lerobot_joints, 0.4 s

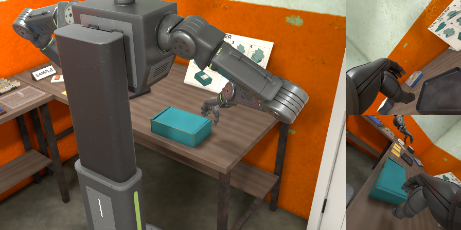R joints 13 64 -57 123 61 -30 -24, 319 -138 128, 5 13 -99, 35 93 14, 50, tips 13 8 104, 17 70 105, 4 71 105, -11 72 102, -23 73 92. L joints -21 81 -39 104 114 56 -34, 401 474 158, 64 17 -75, -74 -13 -66, 50, tips 13 -8 105, 18 -71 105, 3 -71 105, -11 -72 102, -23 -72 92. Torso joints 840. Base. Camera -758 -733 879, 70 50 -51, 56 -82 -3
{"right_j1.pos": 12.8, "right_j2.pos": 63.9, "right_j3.pos": -57.4, "right_j4.pos": 123.4, "right_j5.pos": 60.7, "right_j6.pos": -30.3, "right_j7.pos": -24.0, "right_grip.pos": 62, "right_thumb_x.pos": 12.7, "right_thumb_y.pos": 8.0, "right_thumb_z.pos": 104.2, "right_index_x.pos": 17.4, "right_index_y.pos": 70.3, "right_index_z.pos": 105.1, "right_middle_x.pos": 3.7, "right_middle_y.pos": 71.0, "right_middle_z.pos": 105.2, "right_ring_x.pos": -10.6, "right_ring_y.pos": 71.5, "right_ring_z.pos": 102.2, "right_little_x.pos": -23.2, "right_little_y.pos": 73.0, "right_little_z.pos": 92.0, "left_j1.pos": -21.4, "left_j2.pos": 81.5, "left_j3.pos": -39.2, "left_j4.pos": 103.9, "left_j5.pos": 114.0, "left_j6.pos": 55.8, "left_j7.pos": -34.0, "left_grip.pos": 63, "left_thumb_x.pos": 13.0, "left_thumb_y.pos": -7.9, "left_thumb_z.pos": 104.6, "left_index_x.pos": 17.6, "left_index_y.pos": -70.8, "left_index_z.pos": 105.3, "left_middle_x.pos": 3.1, "left_middle_y.pos": -70.9, "left_middle_z.pos": 105.2, "left_ring_x.pos": -10.5, "left_ring_y.pos": -71.7, "left_ring_z.pos": 101.9, "left_little_x.pos": -22.7, "left_little_y.pos": -72.4, "left_little_z.pos": 91.6, "t1.pos": 840.2, "forward.pos": 0.0, "left.pos": 0.0, "turn_left.pos": 0.0}

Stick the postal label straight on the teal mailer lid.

{"right_j1.pos": 12.8, "right_j2.pos": 63.8, "right_j3.pos": -57.4, "right_j4.pos": 123.4, "right_j5.pos": 60.7, "right_j6.pos": -30.3, "right_j7.pos": -24.0, "right_grip.pos": 62, "right_thumb_x.pos": 12.8, "right_thumb_y.pos": 8.2, "right_thumb_z.pos": 104.3, "right_index_x.pos": 17.3, "right_index_y.pos": 70.5, "right_index_z.pos": 105.1, "right_middle_x.pos": 3.7, "right_middle_y.pos": 71.2, "right_middle_z.pos": 105.2, "right_ring_x.pos": -10.6, "right_ring_y.pos": 71.8, "right_ring_z.pos": 102.2, "right_little_x.pos": -23.3, "right_little_y.pos": 73.1, "right_little_z.pos": 92.0, "left_j1.pos": -19.7, "left_j2.pos": 77.4, "left_j3.pos": -37.7, "left_j4.pos": 100.0, "left_j5.pos": 117.0, "left_j6.pos": 58.8, "left_j7.pos": -33.4, "left_grip.pos": 62, "left_thumb_x.pos": 12.9, "left_thumb_y.pos": -8.1, "left_thumb_z.pos": 104.6, "left_index_x.pos": 17.6, "left_index_y.pos": -71.1, "left_index_z.pos": 105.3, "left_middle_x.pos": 3.0, "left_middle_y.pos": -71.2, "left_middle_z.pos": 105.1, "left_ring_x.pos": -10.5, "left_ring_y.pos": -71.5, "left_ring_z.pos": 101.9, "left_little_x.pos": -22.8, "left_little_y.pos": -72.4, "left_little_z.pos": 91.6, "t1.pos": 840.2, "forward.pos": 0.0, "left.pos": -0.1, "turn_left.pos": 0.0}
